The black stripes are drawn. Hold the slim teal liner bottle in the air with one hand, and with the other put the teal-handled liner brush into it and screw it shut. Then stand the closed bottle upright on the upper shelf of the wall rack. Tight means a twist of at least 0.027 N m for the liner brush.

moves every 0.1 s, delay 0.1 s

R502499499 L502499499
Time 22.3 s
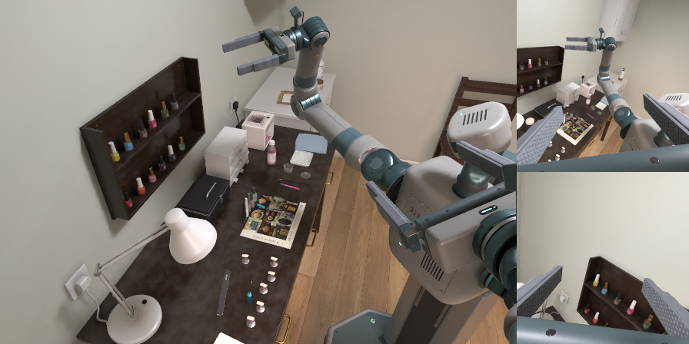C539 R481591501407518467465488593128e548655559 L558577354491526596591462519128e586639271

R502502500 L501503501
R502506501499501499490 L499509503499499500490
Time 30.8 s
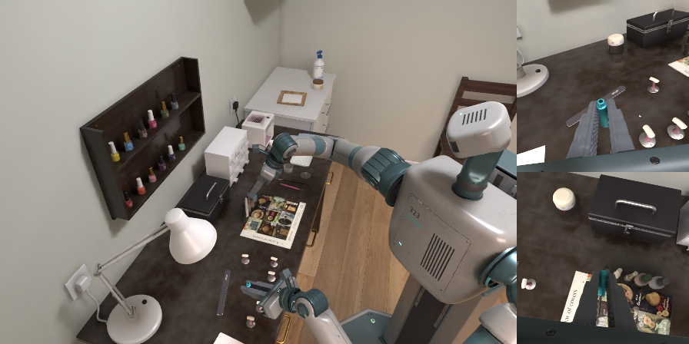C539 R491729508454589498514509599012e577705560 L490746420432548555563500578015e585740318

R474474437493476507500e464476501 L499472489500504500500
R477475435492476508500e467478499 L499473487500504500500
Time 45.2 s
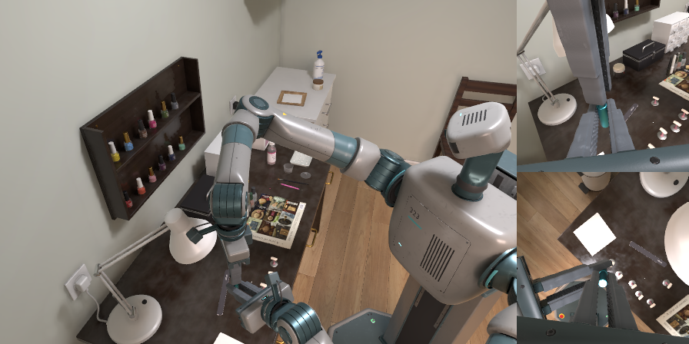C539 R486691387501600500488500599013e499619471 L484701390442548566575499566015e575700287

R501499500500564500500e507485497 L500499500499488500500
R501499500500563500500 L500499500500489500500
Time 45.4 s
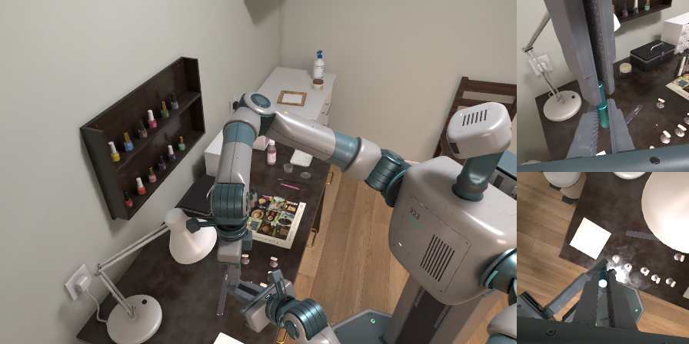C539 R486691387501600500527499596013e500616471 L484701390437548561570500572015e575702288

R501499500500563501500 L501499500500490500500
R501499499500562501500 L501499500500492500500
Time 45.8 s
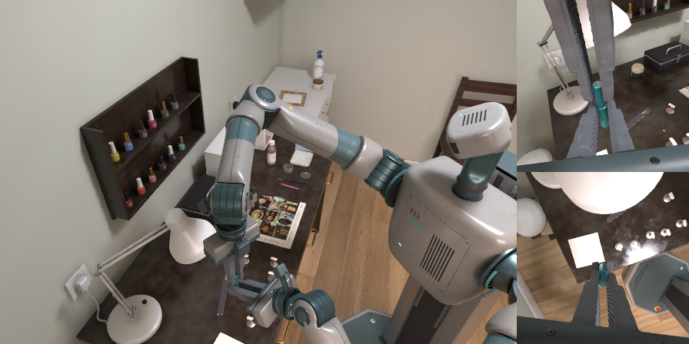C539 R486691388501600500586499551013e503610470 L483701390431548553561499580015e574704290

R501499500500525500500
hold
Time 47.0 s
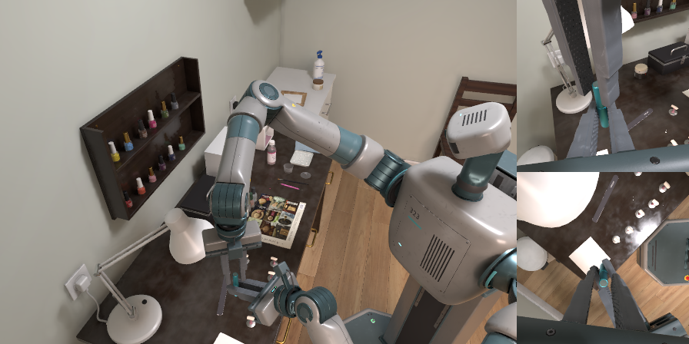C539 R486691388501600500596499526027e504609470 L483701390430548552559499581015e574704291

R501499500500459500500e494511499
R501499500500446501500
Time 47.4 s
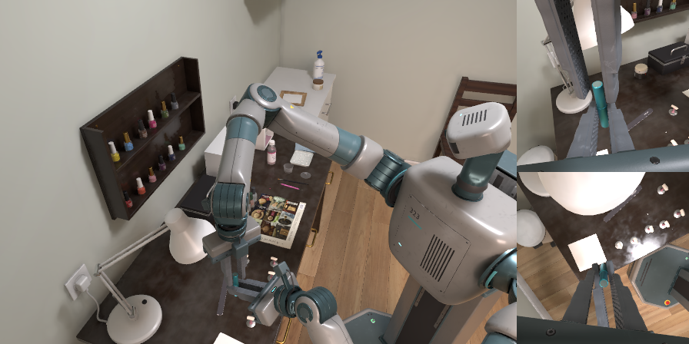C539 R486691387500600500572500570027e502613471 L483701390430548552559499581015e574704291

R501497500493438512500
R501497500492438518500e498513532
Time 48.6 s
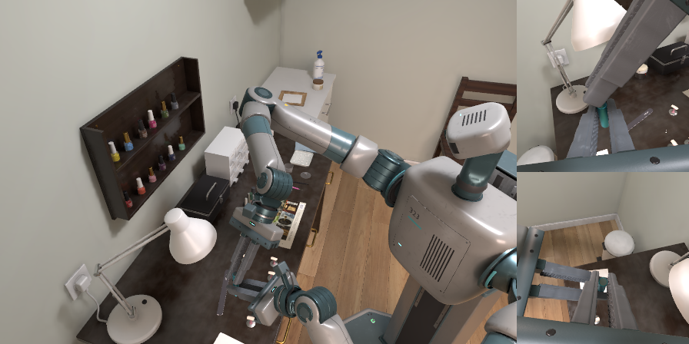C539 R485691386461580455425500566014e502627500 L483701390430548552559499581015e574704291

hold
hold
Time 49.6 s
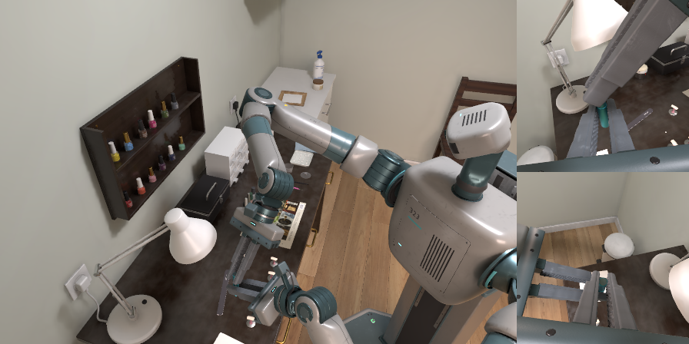C539 R485691386460580455425500566012e502627500 L483701390430548552559499580015e574704291

L501499500500499501515
hold
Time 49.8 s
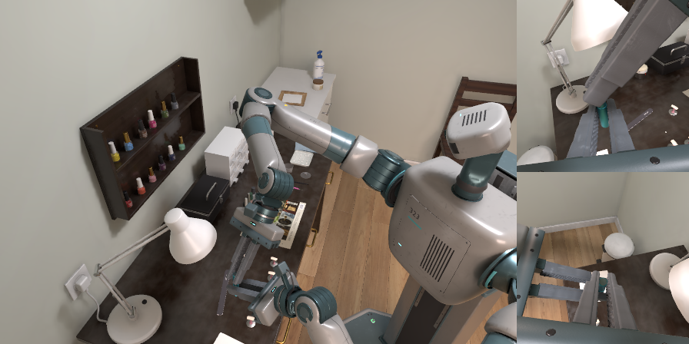C539 R485691386460580455425500566012e502627500 L483701390430548552559499581016e574705291

hold
hold
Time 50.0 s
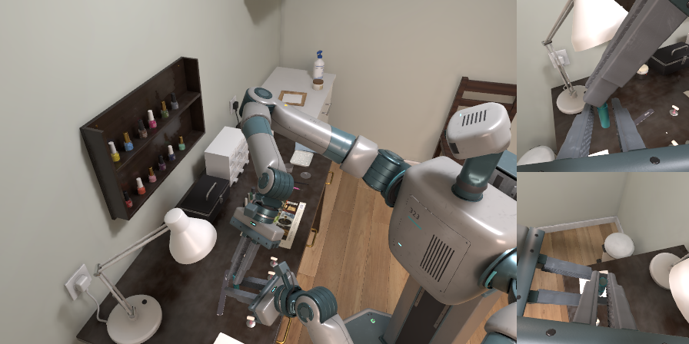C539 R485691386461580455425500566012e502627500 L483701390429548552559500581030e574705291

L504499498
L507497496
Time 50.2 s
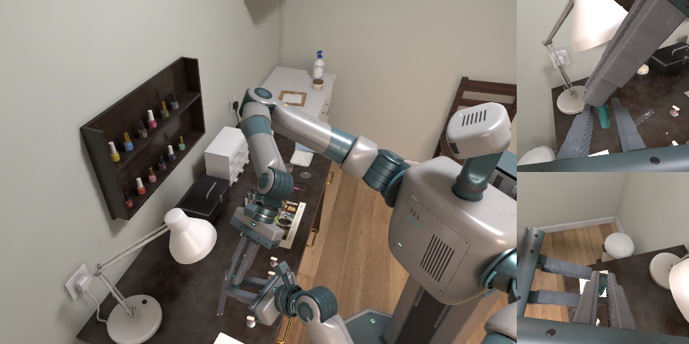C539 R485691386461580455425500566012e502627500 L483701390429548552559500581030e574705291

L513494491
R502499499 L520490486
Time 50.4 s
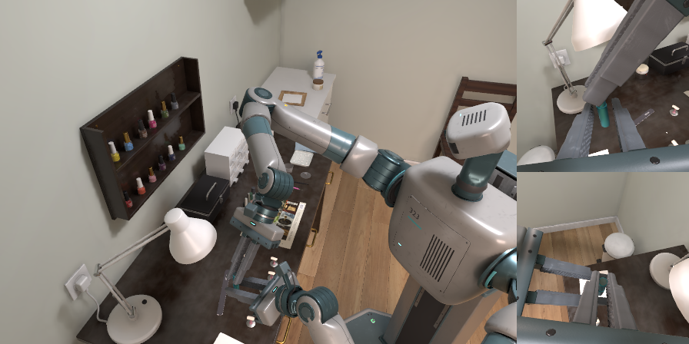C539 R485691386461580455425500566012e502627500 L484701389429548552559500581030e575705290

R502498503500501500500 L528484480500501500511e517489476
R503496509500502499500 L534478475e520484472
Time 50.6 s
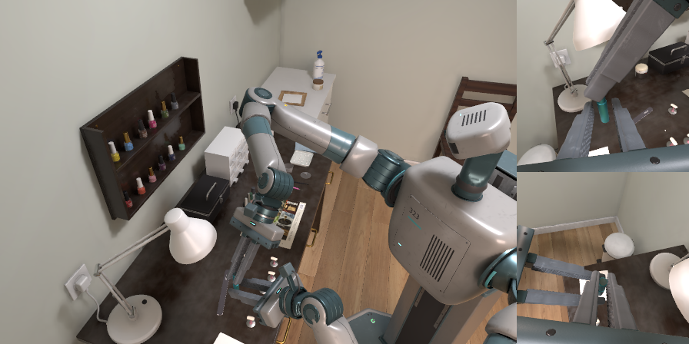C539 R485691386461580455425500566012e502627500 L488699386429548552559500581030e578704286

R504491521501504498500 L535475475500500500508e521482471
R506485535502507497500 L533475478
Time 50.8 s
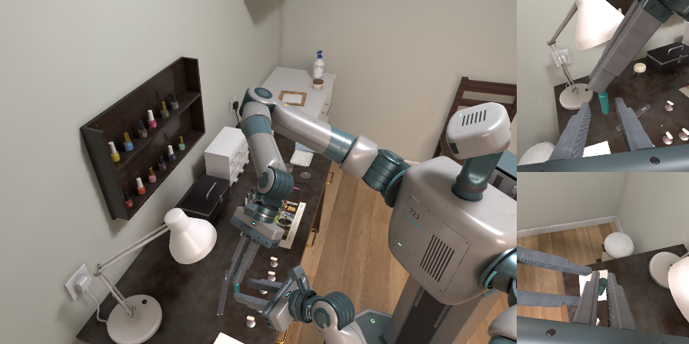C539 R485690388460580456426500567012e504627503 L494695382429548552559500581048e582700281

R508480549503509496500e520493536 L526479483
R509477558503510495500e525495543 L519484488
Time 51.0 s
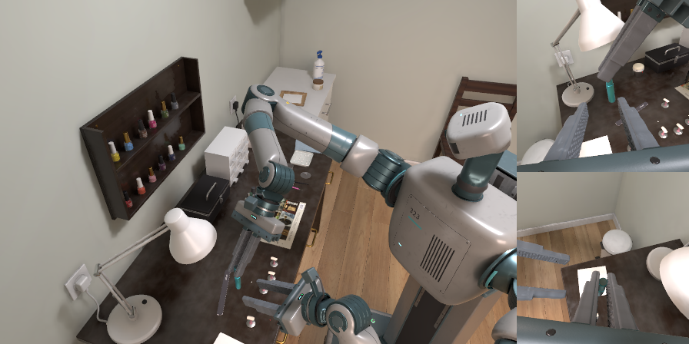C539 R486688394460582458429501570012e507626509 L499691378429547552559500581048e584698277

R509476563503511494500e528498545 L511490493
R508475564504512494500
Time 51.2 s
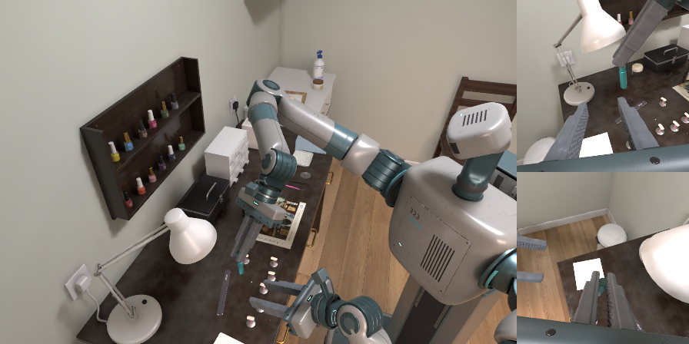C539 R487683405460583462433502574012e512626518 L502689376429548552559500581048e586696275

R505475565504512494500 L502498499500500499503
R502476565503512496500
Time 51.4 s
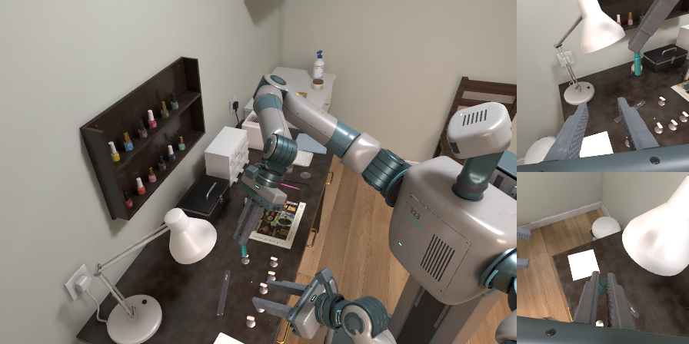C539 R488679416460585466439503579012e517627526 L503688376429548552559500581048e586696275

R497477565502513498500
R493478565502513500500e528518537
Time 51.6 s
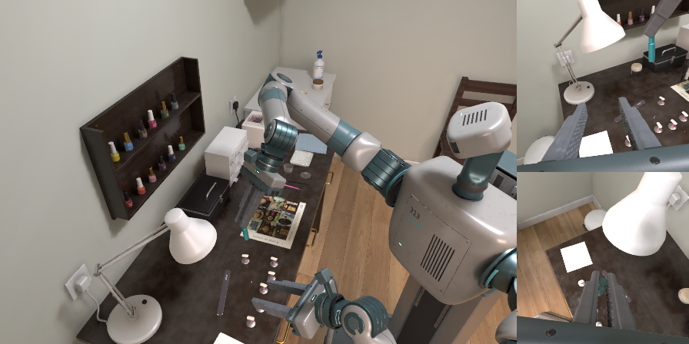C539 R488675428460587470445504583012e522630534 L503688375429548552559499581051e586696275

R488479565502513501500e527520534
R484480564501513502500e526522531
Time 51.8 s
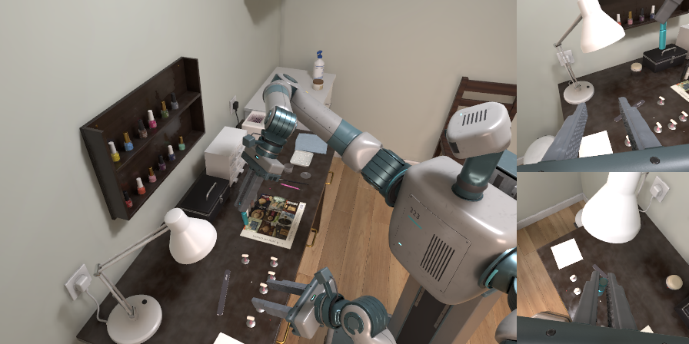C539 R487672439458587474451503587012e528634540 L503688376429548552559499581051e586696275

R480481564501513504500
R476481563500513506500
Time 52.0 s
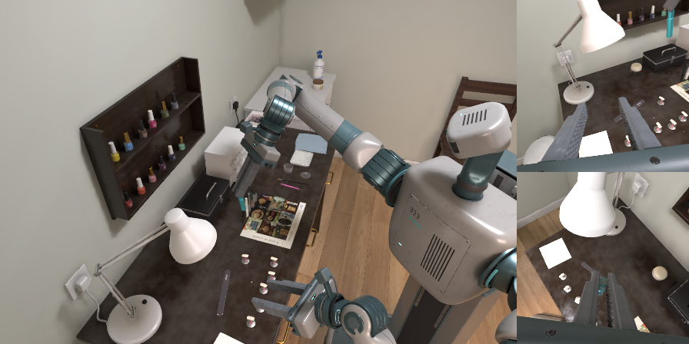C539 R484668451455586477458503591012e532639546 L503688376429548552559499581051e586696275

R473483563500514507500
R471483562500514508500
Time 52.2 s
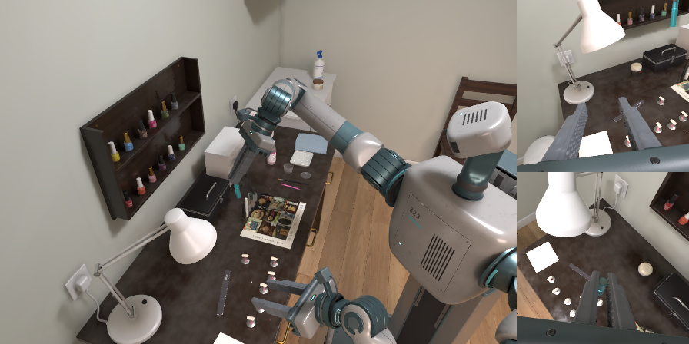C539 R479665462451585480465502594012e536644550 L503688376429548552559499581051e586696275

R469484562500513509500
R469484562500513509500
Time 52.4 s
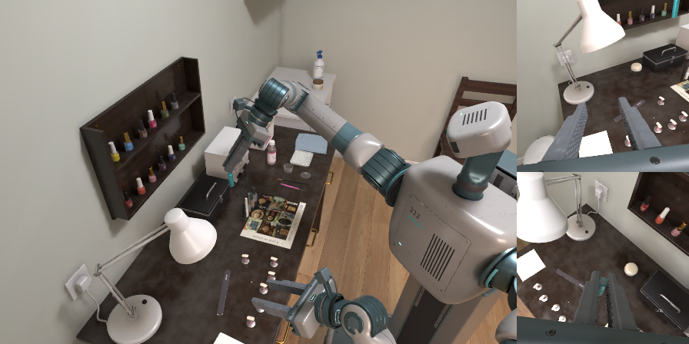C539 R474663473445582484473501596012e540649553 L503688376429548552559499581051e586696275

R469484562499514508500
R470483563499514507500
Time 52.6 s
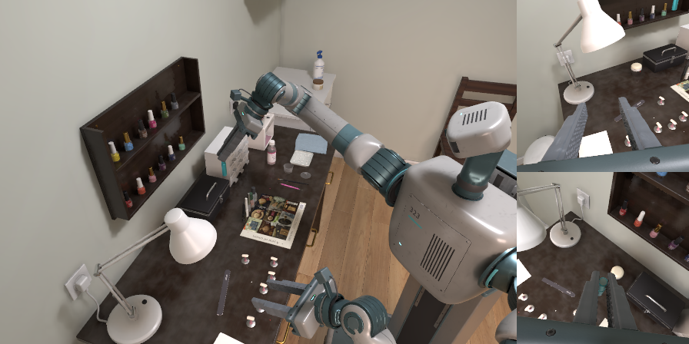C539 R469660484440579488480500598012e543653555 L503688376429548552559499581051e586696275

R471483563500514506500
R473483563500514506500
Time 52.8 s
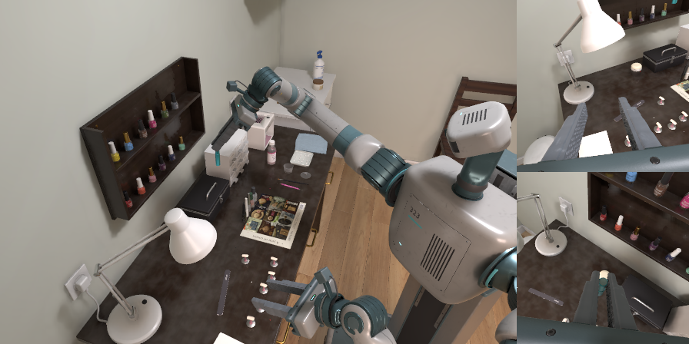C539 R463658495437577492488501599012e545656557 L503688376429548552559499581051e586696275

R475483564500514504500
R476482564500514503500
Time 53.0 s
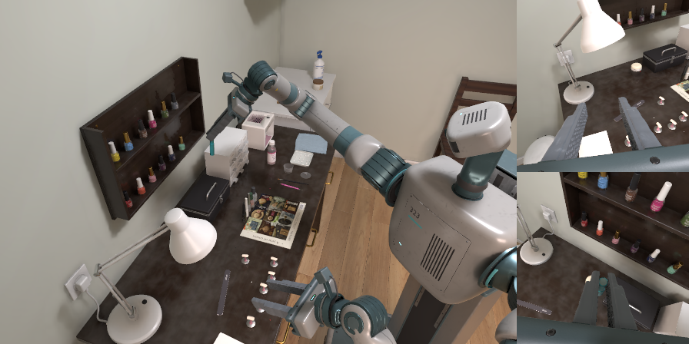C539 R458655506434575497496501600012e546658558 L503688376429548552559499581051e586696275

R478481565500515502500
R479481565501515501500
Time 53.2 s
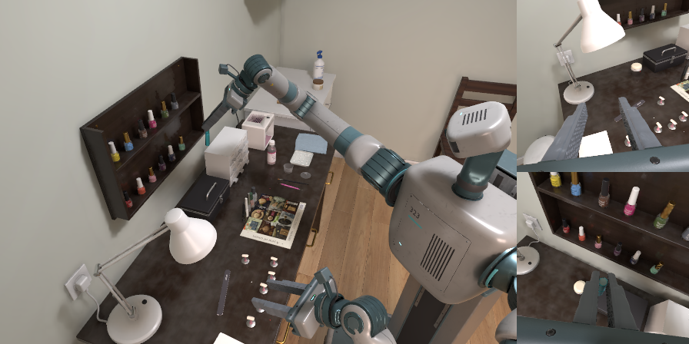C539 R454652517434575502504502600012e546658558 L503688376429548552559499581051e586696275

R481481565501515499500
R483481565501515497500
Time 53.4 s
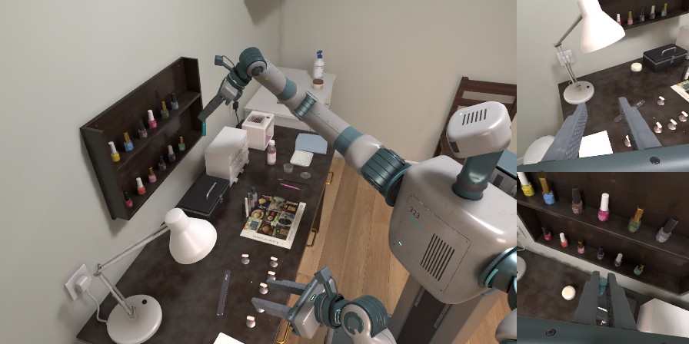C539 R450649529434575507513502599012e546657557 L503688376429548552559499581051e586696275

R485480565500515497500
R485480566500515497500e489478491
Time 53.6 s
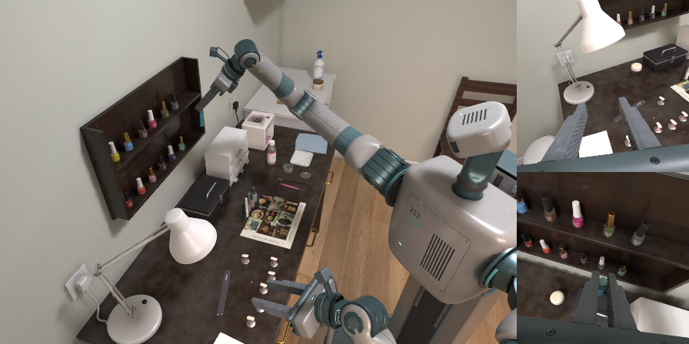C539 R447646540437576513522502598012e544654556 L503688376429548552559499581051e586696275

R486480564500515497500e489474490
R487480561501514497500
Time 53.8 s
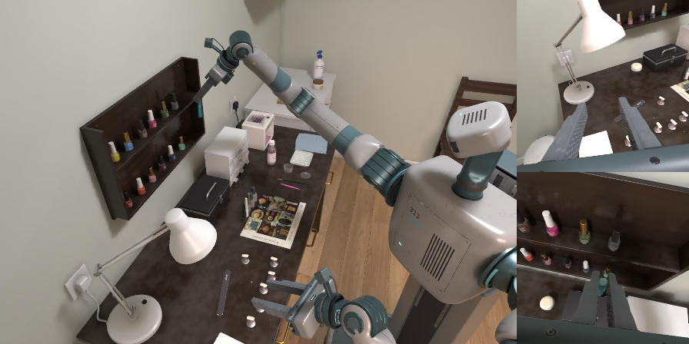C539 R444643552440578517530502595012e542650555 L503688376429548552559499581051e586695275

R490483551501512497500
R493487537501509498500
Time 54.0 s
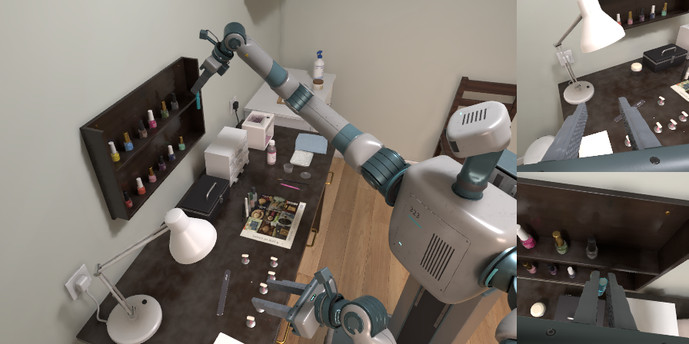C539 R442641562443580522537502593012e540645553 L503688376429548552559499581051e586696275

R496491522501506499500
hold
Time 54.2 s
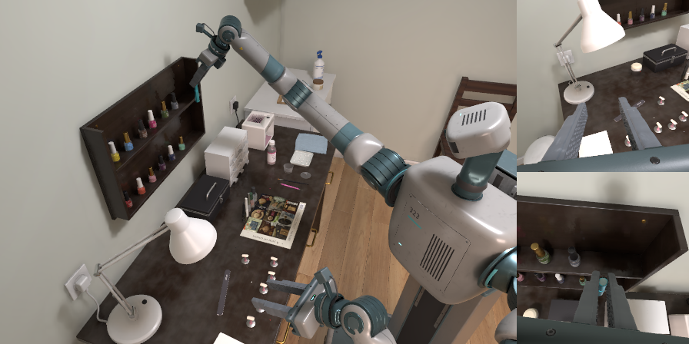C539 R440639568446580524542501591012e539642551 L503688376429548552559499581051e586696275

R501496503
hold
